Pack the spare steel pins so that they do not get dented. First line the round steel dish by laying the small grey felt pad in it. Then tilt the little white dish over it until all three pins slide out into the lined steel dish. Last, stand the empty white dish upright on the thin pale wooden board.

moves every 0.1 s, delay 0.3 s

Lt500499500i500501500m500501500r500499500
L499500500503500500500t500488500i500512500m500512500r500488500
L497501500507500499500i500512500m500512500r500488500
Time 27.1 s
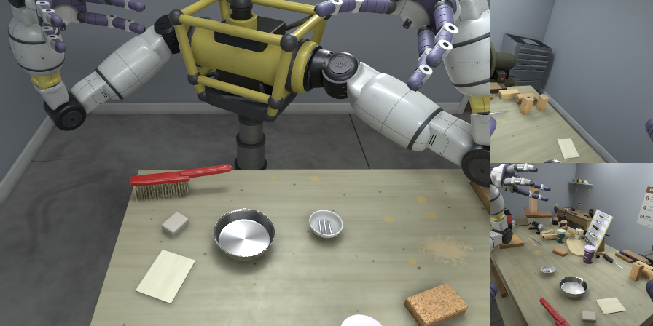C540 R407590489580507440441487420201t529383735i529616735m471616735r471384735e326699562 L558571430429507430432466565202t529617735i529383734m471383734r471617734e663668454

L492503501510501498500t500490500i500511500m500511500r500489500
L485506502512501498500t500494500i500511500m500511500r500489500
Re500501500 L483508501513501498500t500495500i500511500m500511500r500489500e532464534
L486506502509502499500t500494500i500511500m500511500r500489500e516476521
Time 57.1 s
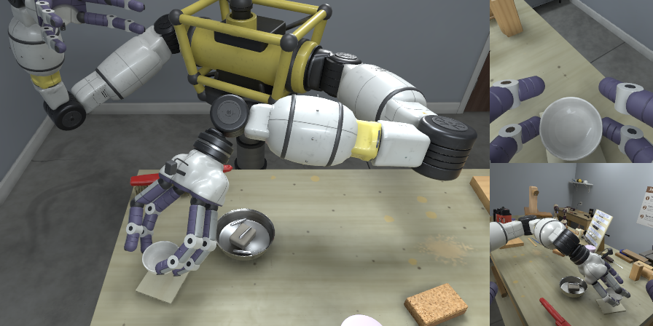C540 R407590489580507440441487420201t529383735i529616735m471616735r471384735e326699562 L450672378454563437420500560067t529546734i529454734m471451735r471549735e606634424

hold
hold
L500505500
L501512500
L501516500e503504500
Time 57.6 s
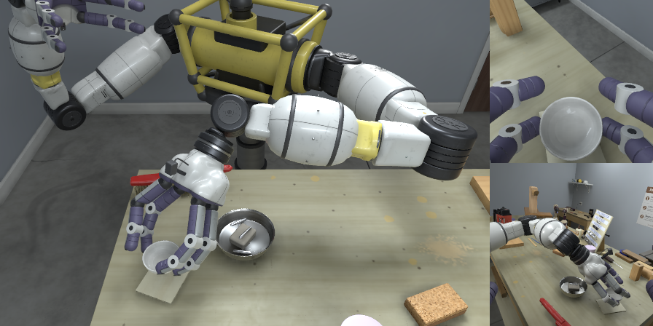C540 R407590489580507440441487420201t529383735i529616735m471616735r471384735e326699562 L450672379453563438420500560067t529546734i529454734m471451735r471549735e606634424

L501514500
L500511500
L500509500
L500508500
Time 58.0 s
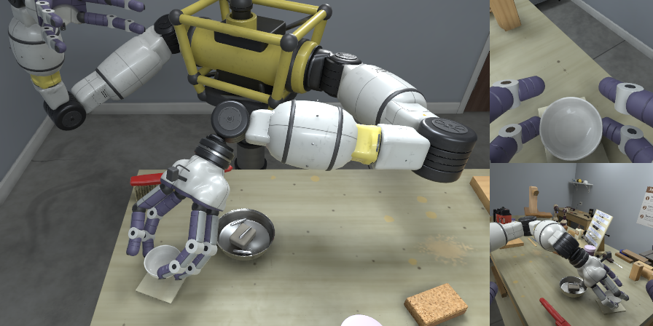C540 R407590489580507440441487420201t529383735i529616735m471616735r471384735e326699562 L451677379454563438420500560067t529546734i529454734m471451735r471549735e607636424

L500507500
L500504500
hold
hold
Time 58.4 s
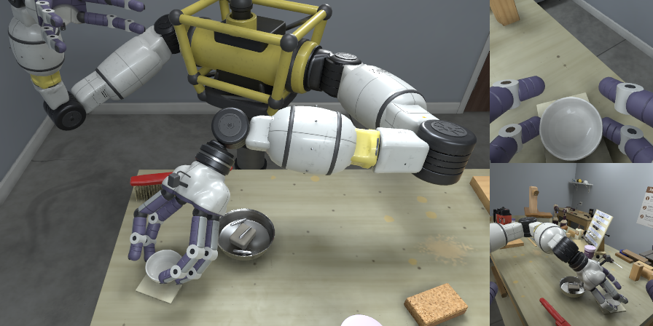C540 R407590489580507440442487420201t529383735i529616735m471616735r471384735e326699562 L451680379454563438420500560067t529546734i529454734m471451735r471549735e607637424

hold
L500500500
Lt500509501i500490501m500541486r500459486
L500501500t500521500i500479500m500528490r500472490
L500502500t500529500i500471500m500515494r500485494
Lm500509496r500490496
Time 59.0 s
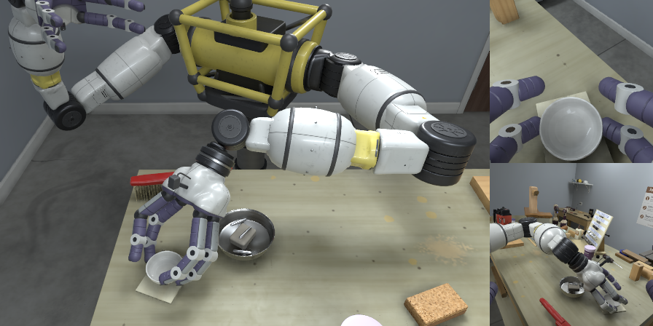C540 R407590489580507440441487420201t529383735i529616735m471616735r471384735e326699562 L451681379454563438420500560068t529547734i529453734m471451735r471549735e607638424

Lm500504498r500494498
Lm500499500r500499499
Lm500495501r500504500
Lm500490501r500510501
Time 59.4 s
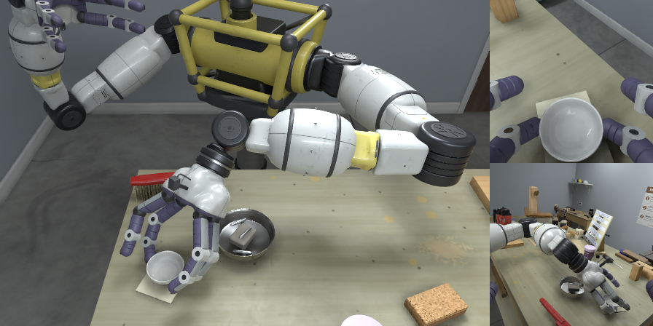C540 R407590489580507440441487420201t529383735i529616735m471616735r471384735e326699562 L451682378454563438420500560123t529575735i529427735m471450733r471550733e607638424

L501497501m500486501r500514501
L502488503m500482501r500519502
L504479505m500484501r500517501
L507470509m500489501
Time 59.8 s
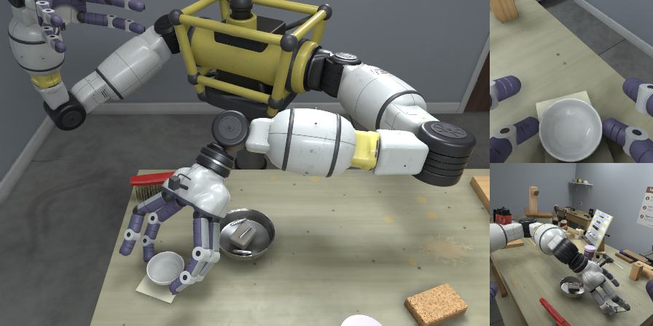C540 R407590489580507440441487420201t529383735i529616735m471616735r471384735e326699562 L451682379454563438420500560128t529577734i529423735m471442733r471557733e607638424

L510465513500500500500m500494500r500506500e507481505
L513460516
L514460518
L514463517
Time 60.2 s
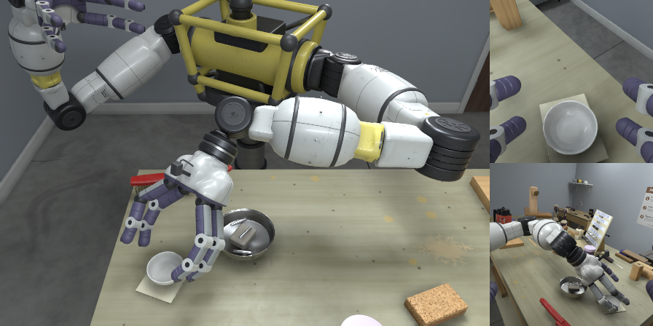C540 R407590489580507440442487420201t529383735i529616735m471616735r471384735e326699562 L452674381453563438420500560128t529577734i529423735m471425735r471575735e608635425

L512467516
L511471514
L509478511
L504489505
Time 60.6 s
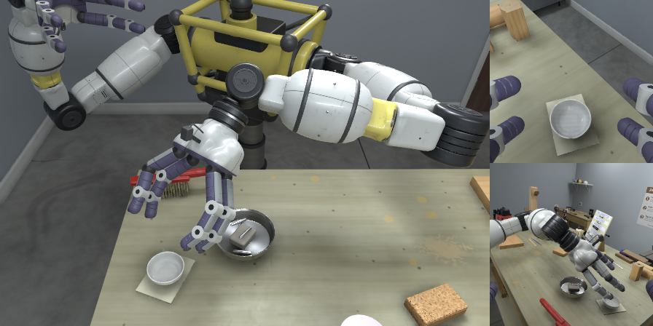C540 R407590489580507440442487420201t529383735i529616735m471616735r471384735e326699562 L458656389453562437420500560129t529577734i529423735m471423735r471577735e612628427

L501497501
hold
hold
hold
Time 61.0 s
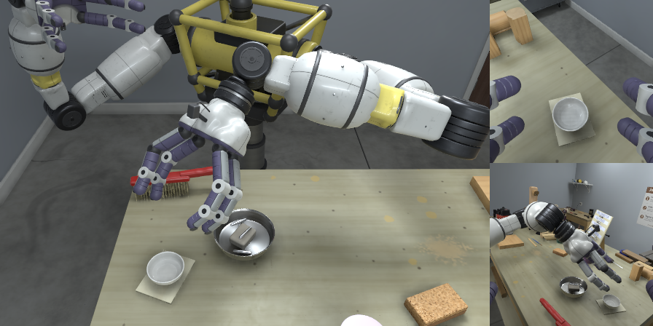C540 R407590489580507440442487420201t529383735i529616735m471616735r471384735e326699562 L461648393453562438420500560129t529577734i529423735m471423735r471577735e614624429

hold
hold
hold
hold
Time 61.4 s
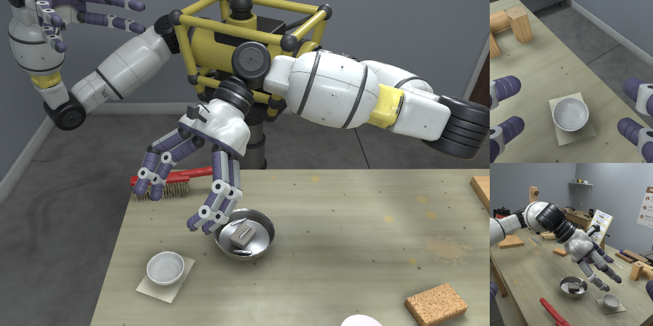C540 R407590489580507440442487420201t529383735i529616735m471616735r471384735e326699562 L461649393453563438420500560129t529577734i529423735m471423735r471577735e614624429

hold
hold
hold
hold
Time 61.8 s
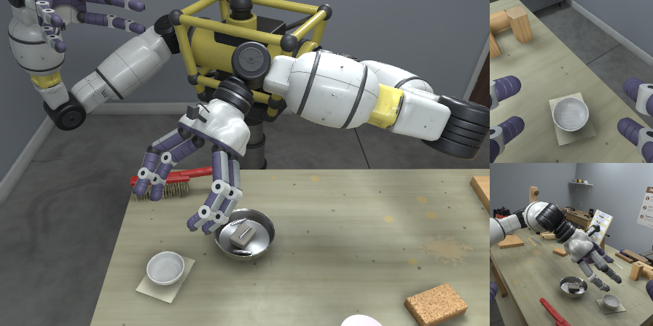C540 R407590489580507440442487420201t529383735i529616735m471616735r471384735e326699562 L461649393453563438420500560129t529577734i529423735m471423735r471577735e614624429

done
